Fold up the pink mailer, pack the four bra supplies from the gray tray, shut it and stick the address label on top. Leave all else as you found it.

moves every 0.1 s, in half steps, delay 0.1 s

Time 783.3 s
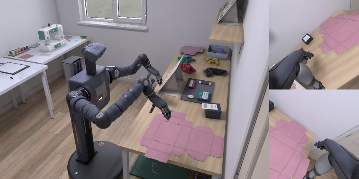C529 R543700535500600500591500459096t515488623i521606624m504606625r487607622l472604602e463685498 L538714663500600500408500540096t515512623i521394624m504394625r487393622l472396602e492716730

hold
R500496500 L500496500
R500484500e500484500 L500484500e500484500
R500466500e500466500 L500468500e500468500
R498454500e500456502 L498454500e500454502
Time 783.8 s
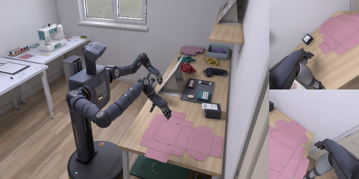C529 R543696534500600500591500459096t515488623i521606624m504606625r487607622l472604602e463681498 L539710663500600500408500540096t515512623i521394624m504394625r487393622l472396602e492712731

R498452500e502458502 L498452500e502450502
R500454500e502460502 L500454500e502454502
R500464500e500462500 L500462500e500464500
R500464500e500462500 L500464500e500464500
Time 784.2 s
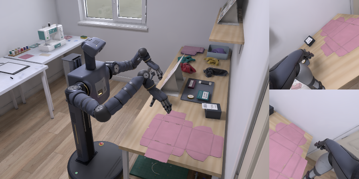C529 R543687535500600500591500459096t515488623i521606624m504606625r487607622l472604602e463674498 L538701663500600500409500540096t515512623i521394624m504394625r487393622l472396602e493704731

R500464500e500464500 L500464500e500464500
R500464500e500464500 L500464500e500466500
R500466500e500466500 L500466498e500468498
R500468500e500466498 L500468498e497470496
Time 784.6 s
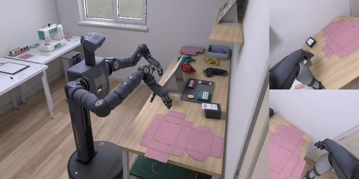C529 R543679535500600500591500459096t515488623i521606624m504606625r487607622l472604602e463666498 L538693663500600500408500540096t515512623i521394624m504394625r487393622l472396602e493696731

R500478500e497472496 L500478500e495480497
hold
hold
R500500500
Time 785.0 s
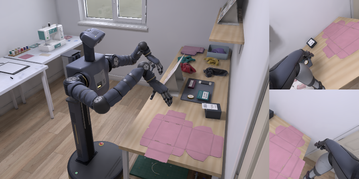C529 R543676535500600500591500459096t515488623i521606624m504606625r487607622l472604602e463660498 L538690663500600500409500540096t515512623i521394624m504394625r487393622l472396602e492692730

L500498500
hold
B498500502
B488500511
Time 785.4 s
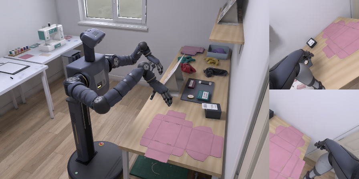C529 R543675535500600500591500459096t515488623i521606624m504606625r487607622l472604602e463660498 L538689663500600500408500540096t515512623i521394624m504394625r487393622l472396602e492692730

B475499524
B468499532
R489490510 B472499526
L496498503 B485500512
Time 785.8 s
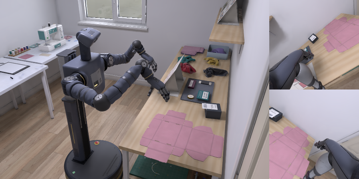C529 R538675549500600500594500466096t515488623i521606624m504606625r487607622l472604602e462660504 L524689676500600500406500534096t515512623i521394624m504394625r487393622l472396602e477692738

R509508491
hold
R507506493
hold
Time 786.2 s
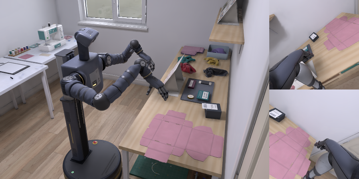C529 R538676549499600500594501467096t515488623i521606624m504606625r487607622l472604602e461660507 L523690677500600500405500533096t515512623i521394624m504394625r487393622l472396602e471692741

hold
hold
hold
hold
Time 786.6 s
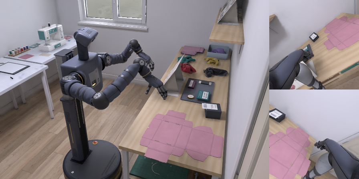C529 R537675550500600500594500467096t515488623i521606624m504606625r487607622l472604602e461660507 L522689678500600500405500533096t515512623i521394624m504394625r487393622l472396602e471692741

Li499500500m500505500r500501500
Li497500500m500529496r500518501l500505503
Li495500500m501553477r501548490l503533506
Li495500500m502553460r502563461l507560489
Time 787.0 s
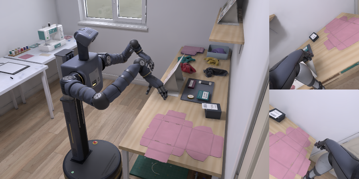C529 R537675550500600500594500467096t515488623i521606624m504606625r487607622l472604602e461660507 L522689678500600500405500533087t515512623i518395624m504425620r488415622l472406607e471692741

Lm502532455r502544449l507558460
Lr501518457l502530454
Lm500501489
Lm500500497r501500494l501498489
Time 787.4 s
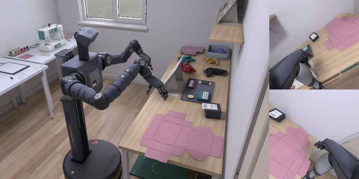C529 R537675550500600500594500467096t515488623i521606624m504606625r487607622l472604602e461660507 L522689678500600500405500533072t515512623i515395624m506456576r489460570l478462566e471692741

Lr501500498l501500496
Ri499500500m500495500r500499500 Ll501500498
Ri497500500m500471496r500482501l500495503 Lr500500499
Ri495500500m501446477r501452490l503467506
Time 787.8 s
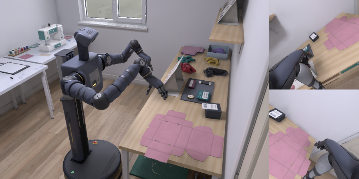C529 R537675550500600500594500467096t515488623i520606624m504597625r487602622l472603603e461660507 L522689678500600500405500533072t515512623i515395624m506456575r490460567l479461560e471692741

Ri495500500m502447460r502438461l507440489
Rm502469455r502456449l507442460
Rm501490471r501482461l502470454
Rr501498480l500494469
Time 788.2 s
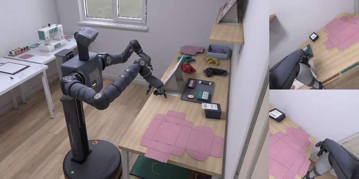C529 R537675550500600500594500467072t515488623i515605624m506544578r489541574l478537571e461660507 L522689678500600500405500533072t515512623i515395624m506456575r490460566l479461560e471692741

Rl501502489
Rt500501500i500498501r500500495
R507524487500498502500t500509502i500485502r500500498l501500498 L525512493500496498500
R520562465500496504500t500513501i500483499l500500499 L562530481499492494500
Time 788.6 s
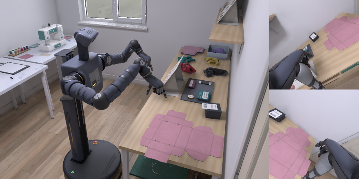C529 R537676550500600500595500467070t515489623i515604624m506544575r490540567l479539561e461660507 L523690678500600500405500532072t515512623i515395624m506456575r490460566l479461560e471692741

R527580453503496506500t500514499i500487496 L580538475499490492500
R525574455t500511495i500490487 L576536477499490492500
R520566462500496504500t500511489i501489484 L566532482499490494500e525476493
R520570462500496504500t500512484i500493489 L571534484499490492500e546542465
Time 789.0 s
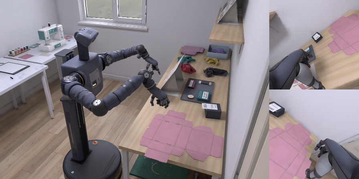C529 R543693540495600501595505471040t516508620i515580613m506544575r490540566l479539560e458670504 L540698673505600500403504525072t515512623i515395624m506456575r490460566l479461560e474682742

R525582457501496506500t500505491i501497494 L586540476497490490500e558576443
R531590450503496506500t500505492 L595548469499488490500
R530592446503494506500t499502500i500498499m500500499 L595548469501488490500
R528590446501494506500t500499500i500499500 L591544472499488490500
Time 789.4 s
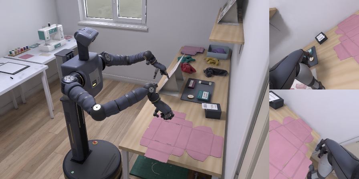C529 R549713529490600502596510474030t516516608i516577608m506544575r490540566l479539560e457678503 L560708667511599500402511516072t515512623i515395624m506456575r490460566l479461560e486697729

R527588451500496504500t500502499i500498499e507528511 L590544474499488490500
R527590453500496504500t501506498i501494499m500499497r500500497l500500498e506526513 L589546470499490492500
R529592450502496504500t500501499i500501500m500499500r500500499l501500500 L586548460
R525594457502496504500t500499499m500500501r500500501 L570546440502506504500
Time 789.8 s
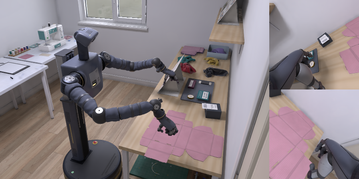C529 R554730520487599503596514477025t516519607i517573607m506544573r490540565l478539559e458683506 L578717661515599500402515510072t515512623i515395624m506456575r490460566l479461560e493703719

R520598465500496504500t500498499l500500501 L551544420505520511500
R512602479r500500501 L536540407506528515500
R505604491 L527540402504532520500
R500574498 L523538401504534522500
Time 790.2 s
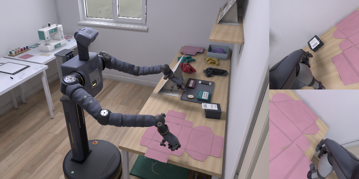C529 R558753513484599504597517480028t516517607i516577607m506544574r490540566l478539560e462691513 L588727643505600502403504526072t515512623i515395624m506456575r490460566l479461560e503706701

R500528500 L523538401504534522500
R500502500 L520550411504530520500
L516566426504524516500
L511584452503516510500
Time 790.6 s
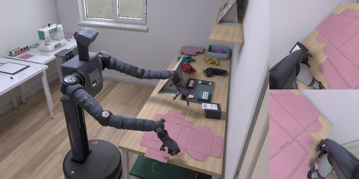C529 R558759513484599503597516480028t516517607i516577607m506544574r490540566l478539560e463695516 L592737623489599507413487548072t515512623i515395624m506456575r490460566l479461560e512702679

L506598479
L502576498
L498532502
hold
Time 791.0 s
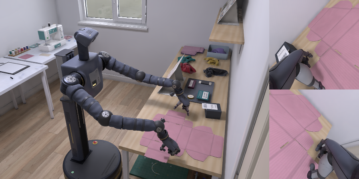C529 R558759513484599503597516480028t516517607i516577607m506544574r490540566l478539560e463695516 L593754618486599509416484552072t515512623i515395624m506456575r490460566l479461560e512704669

hold
L500500502500500500500
hold
hold
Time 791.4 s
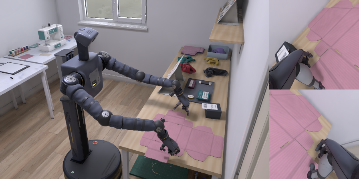C529 R558759513484599503597516480028t516517607i516577607m506544574r490540566l478539560e463695516 L593754619486599509416484552072t515512623i515395624m506456575r490460566l479461560e512704669

R496524500 L496520502
R494546501 L492542503
R496544500 L494544503
R496530502 L496530502
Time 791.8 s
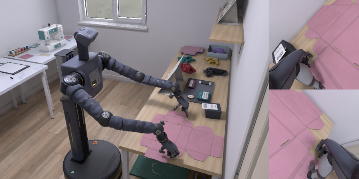C529 R557766513484599503597516480028t516517607i516577607m506544574r490540566l478539560e463697517 L592760619486599509416484552072t515512623i515395624m506456575r490460566l479461560e511706669

R481514508e481506478 L475514509
R457506515500498500500 L450502518500498500500
R446506518500496502500 L438502523e470536572
R446506520i500500501 L438502523500498500500e471526568
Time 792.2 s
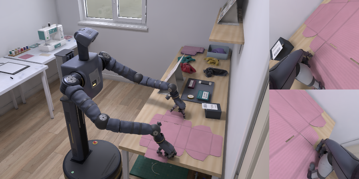C529 R550768516485599503597515481028t516517607i516577607m506544574r490540566l478539560e456700511 L583762622487599508416485551072t515512623i515393623m506456575r490460566l479461560e506713679

R452506518500498502500 L444502520500496502500
R455506515500496502500 L450502518i501502501
R459506513i500499502 L453500515500498502500
R459506513500496502500 L453500515500498502500i501503501
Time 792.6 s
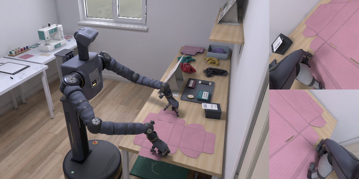C529 R542767519485599502597515483028t516517607i516577607m506544574r490540566l478539560e449700505 L573763626487599508415485550073t515512623i515392623m506456575r490460566l479461560e501716688

R459506513 L453502515500498502500
R459506513500498504500 L453502515500496502500i500503501
R459508513502498504500 L453502513
R459508513500496502500i500500501 L453502513500498502500
